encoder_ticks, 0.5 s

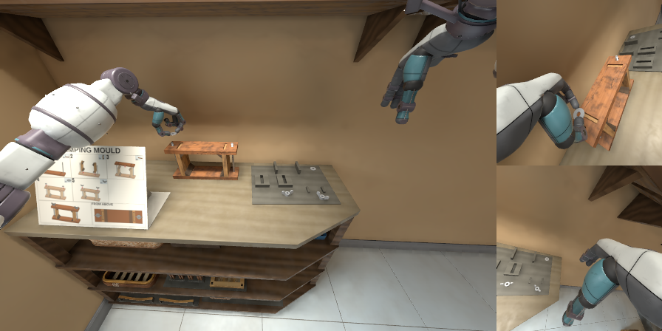R joints 109 41 -41 107 56 -115 52, 738 -228 423, 0 0 -100, 98 -17 0, 119, tips 21 -14 152, 30 130 154, 6 130 155. L joints 89 62 -36 81 81 -78 -14, 805 527 232, 0 -1 -100, -91 41 0, 11, tips 24 -36 133, 26 -79 135, 9 -55 84. Torso joints 418. Camera 228 23 547, 79 21 -58, 26 -97 0
3290,2513,1581,3266,2684,736,2639,119,21,-14,152,30,130,154,6,130,155,3063,2756,1637,2975,2972,1157,1885,11,24,-36,133,26,-79,135,9,-55,84,418

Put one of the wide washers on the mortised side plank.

3290,2513,1581,3266,2684,736,2639,119,21,-14,152,30,130,154,6,130,155,3028,2776,1638,2964,2917,1208,1955,0,24,-38,132,27,-76,134,9,-55,82,418
